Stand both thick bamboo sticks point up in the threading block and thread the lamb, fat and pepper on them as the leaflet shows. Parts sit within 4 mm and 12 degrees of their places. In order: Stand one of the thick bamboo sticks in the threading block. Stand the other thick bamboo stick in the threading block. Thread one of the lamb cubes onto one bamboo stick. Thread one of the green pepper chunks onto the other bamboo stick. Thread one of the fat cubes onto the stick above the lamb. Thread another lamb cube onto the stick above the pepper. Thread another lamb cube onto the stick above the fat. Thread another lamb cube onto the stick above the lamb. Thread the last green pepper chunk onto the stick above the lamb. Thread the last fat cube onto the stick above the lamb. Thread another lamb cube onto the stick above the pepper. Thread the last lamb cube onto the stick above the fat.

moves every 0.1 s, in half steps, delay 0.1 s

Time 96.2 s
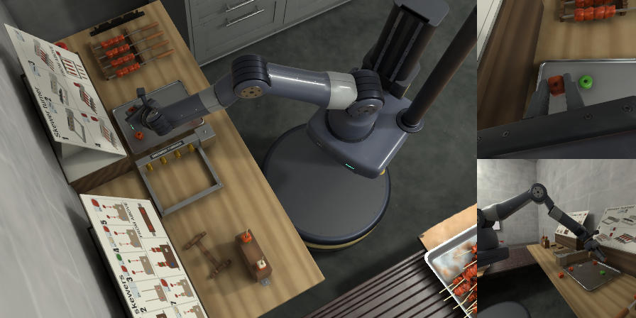C567 R417890462447567552569499572024e512799439

R556426440500486500500
R564440430502482499500
R566450426502478499500
R569454424500474500500
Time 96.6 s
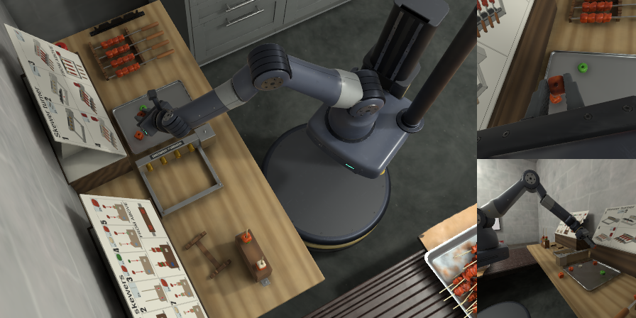C567 R429875448441567545560498580024e523780435

R571456425499474498500
R572456424499474498500
R574458423500474500500
R575460421500472500500
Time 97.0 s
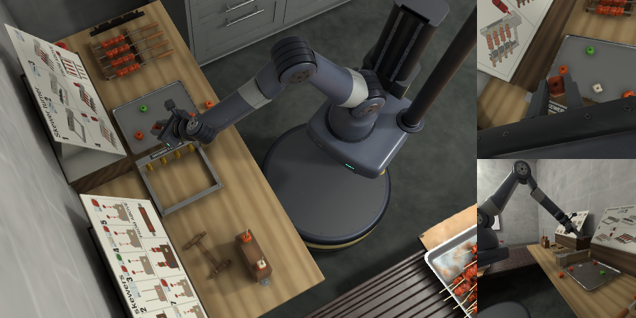C567 R443866432433567533543498590024e537767430

R575464424499474498500
R576466423499474498500
R576468423500474500500
R578468425500472500500
